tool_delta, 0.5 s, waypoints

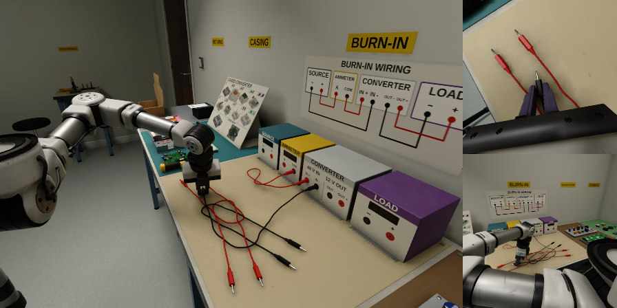R -104 451 667, -6 94 32, 98 0 18, 14. Base. Camera 466, -1 43 90, 100 2 0

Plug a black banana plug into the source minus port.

R509505488497500506486 B500500500
